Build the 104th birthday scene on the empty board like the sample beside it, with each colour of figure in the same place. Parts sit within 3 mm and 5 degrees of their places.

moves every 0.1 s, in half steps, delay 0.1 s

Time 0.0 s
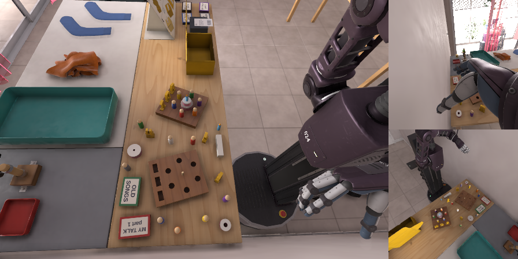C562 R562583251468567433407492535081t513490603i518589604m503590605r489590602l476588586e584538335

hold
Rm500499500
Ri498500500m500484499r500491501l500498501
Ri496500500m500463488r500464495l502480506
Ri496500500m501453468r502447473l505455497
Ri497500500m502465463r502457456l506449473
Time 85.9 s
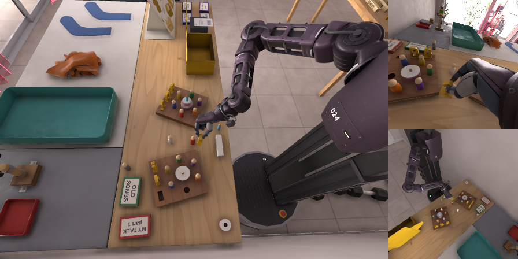C562 R511662326489590458404500527001t513528604i513548605m506537555r492534550l482533545e557607400

R430458405500470500500
R430466405500470500500
R429476403498470501500m500501499r500501499l500501499
R429486403498470501500e446478415
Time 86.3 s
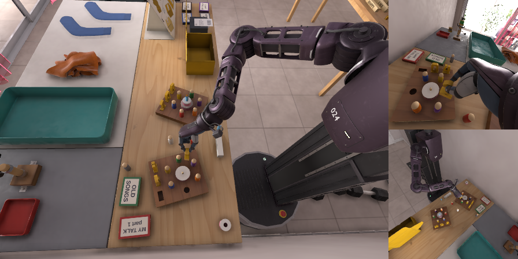C562 R499655309497590456400501508001t513529604i513548605m506537554r492534548l482533544e547605389

R429498403500468500500
R429508403500468500500
R433528408500470500500r499501499l500501500
R440550417500474503500
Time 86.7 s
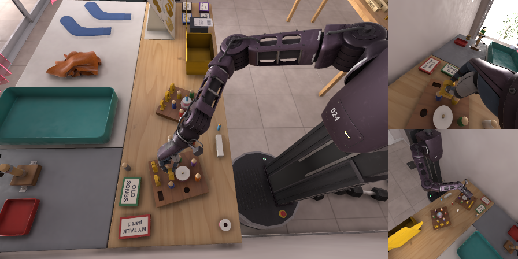C562 R483655287509590457401501483002t513529604i513548605m506538553r492535548l482534543e536600363

R457564442500482503500
R479564470500492503500
R494556492
R500540500
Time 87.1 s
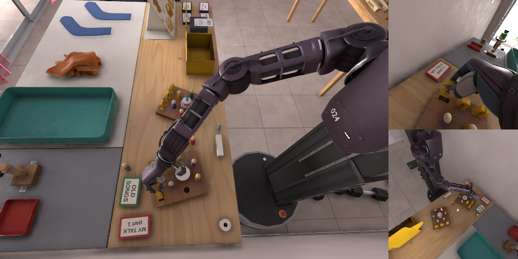C562 R475666277513590457404500473002t513529604i513548605m506538553r491535547l482535543e537606347

R503526500
R502514499
R502508499
hold
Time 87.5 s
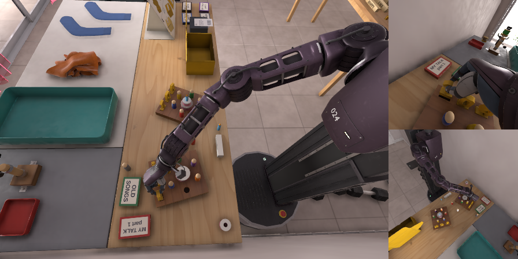C562 R475671277512590457404500473002t513529604i513548605m506538553r491535547l482535543e538608345

hold
hold
R504502499
R504504499502504499500
R504506499502506499500
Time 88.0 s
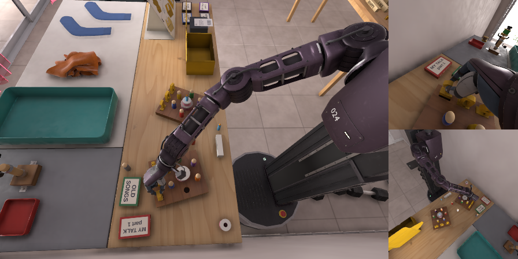C562 R475672277512590457404500473002t513529604i513548605m506538553r491535547l482535543e538608345

R502506499502504499500
R502508499
R503508500
R504510499
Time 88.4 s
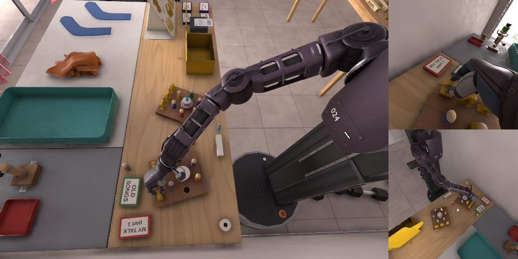C562 R475673277512590458403501476002t513529604i513548605m506538553r491535547l482535543e538609344

R503510500
R502510499
R502510499
R503508498
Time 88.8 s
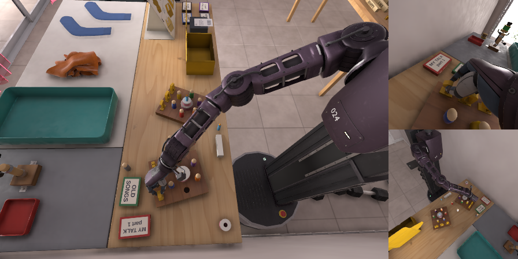C562 R475676277512590458403501476002t513529604i513548605m506538553r491535547l482535543e539611343

hold
R502500499t503513496r500501500
hold
hold
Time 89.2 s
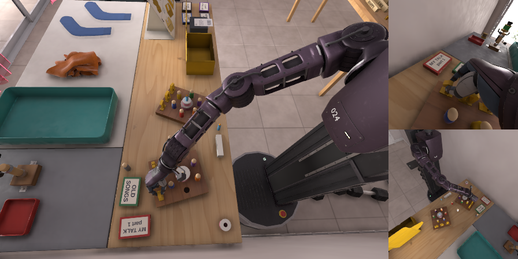C562 R475676277512590458403501475002t514529604i513548605m506538553r491536547l482535543e539611342

Rt501509497i501492497
R502502499t500503499i500497499
Rt500499500i500501500
Rt500497500i500503500
R502500499t500495500i499505500
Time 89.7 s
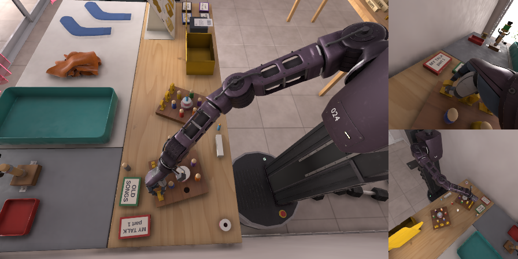C562 R475677277512590458403501476003t514527604i513549605m506538553r491536547l482535543e539611342

R501496502
R500482516t500498500i500504500m500499502r500499502l500499502
R496468536t500495500i500506500m500498504r500499503l500499503e484476551
R496454559500502500500t499493500i500509500m500498504r500498505l501498504
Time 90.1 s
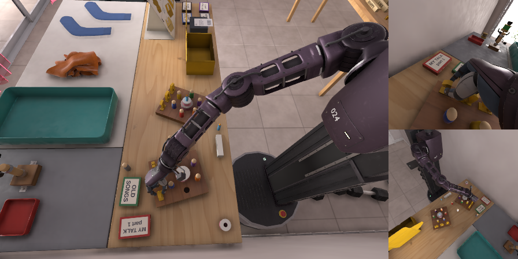C562 R475675279512590458403501476010t513523604i513555605m506537554r491536548l481535544e538609347

R502450580500508500500t499493500m500500505r500500503l500500503
R517456593500514500500m500501505r500500503l500500501
R534470598500520500500l500500501
R552492596499524498500m500500503r500500502l500500501
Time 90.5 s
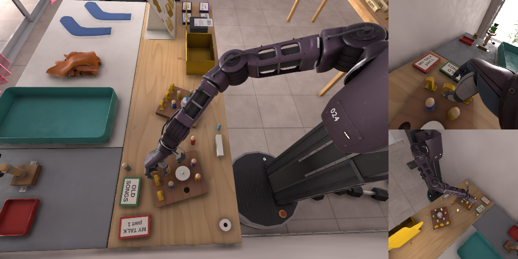C562 R475667293509590458402501481020t513516604i513563605m506536560r491535552l481534547e537604363

R565508589499530498500
R571518584500532500500l501500501
R572520583501532502500r500499501
R574522582500532500500e564522575
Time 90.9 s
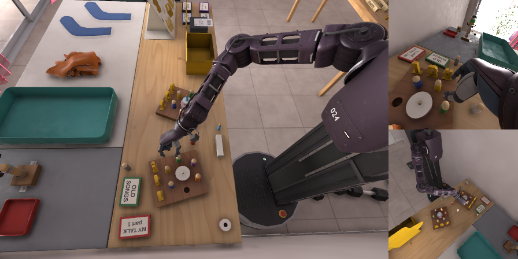C562 R486667312501590456400501500021t513516604i513563605m506536562r491535554l481534548e546608384

R573522580500534500500l500500501e563516568
R569522578500532500500r500500501e560510560
R565522574500530500500l500499501e558508551
R552516556500522500500e546502540
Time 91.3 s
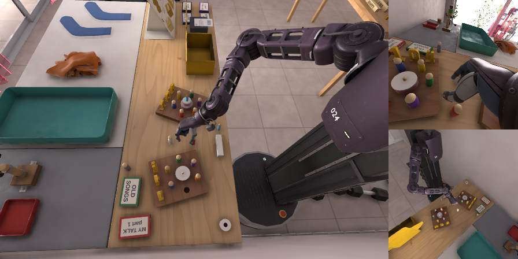C562 R500672329490590457403500523021t513516604i513563605m506536562r491534555l482534549e559612398

R538512539500516500500e533502525
R523508523500510500500e520500515
R515506516500508500500
R509502508
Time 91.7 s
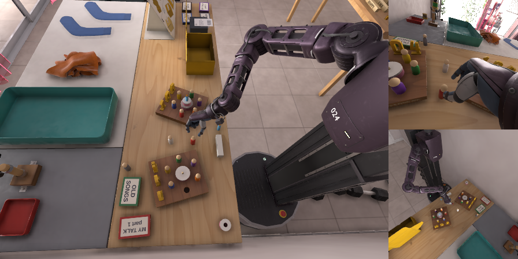C562 R508675339484590459407500536021t513516604i513563605m506536562r491534556l482533550e567612405

R507502505
hold
R502500499
hold
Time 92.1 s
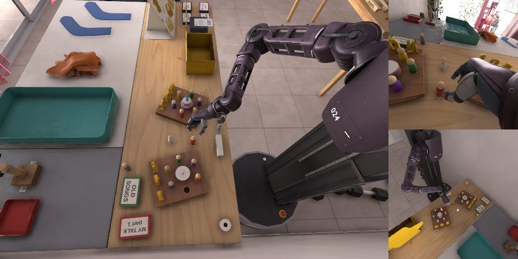C562 R509675340484590459407500537021t513516604i513563605m506536562r491534556l482533550e568612406

hold
R497518490502502499500
R492538481
R492550476
R493546478t500504500i500496500
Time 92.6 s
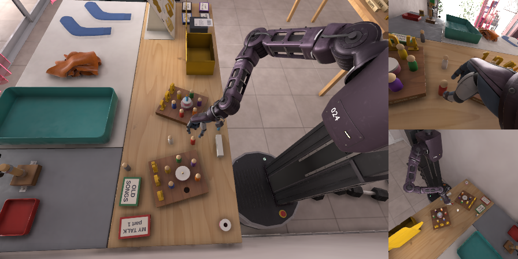C562 R508680338484590459407501538021t513516604i513563605m506536562r491534556l482533550e567615403

R495532484501500502500
R497516490t500504500i500496500
R499506496t500504500i500496500
Ri500496500
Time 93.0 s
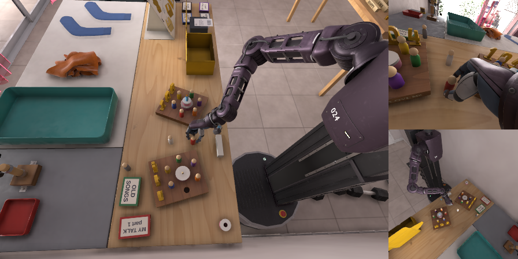C562 R507686335484590460407500538015t513519604i513559605m506536562r491534556l482533550e566620399

R502500499t500503500i500496500
Rt500503500i500496500
Rt500504500i500496500
Rt500499500i500499500
Rt500504499i501495498m500500499r500500499
